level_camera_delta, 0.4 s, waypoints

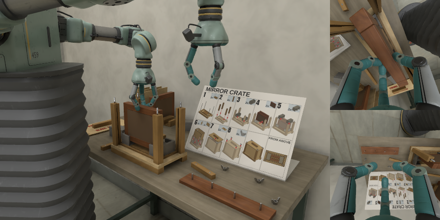R 114 100 674, 0 100 0, -30 0 95, 41, tips 0 -28 146, 25 14 146, -25 14 147. L -86 245 961, -3 100 -4, -68 -5 -73, 20, tips 0 27 147, 8 -11 141, -7 -12 141. Base. Camera 1261, 0 26 97, 100 1 0

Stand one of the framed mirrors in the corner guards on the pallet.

R500500500t500500500i500500500m500500500 L500510499500500500485t500479490i494512494m506513494 B500500500
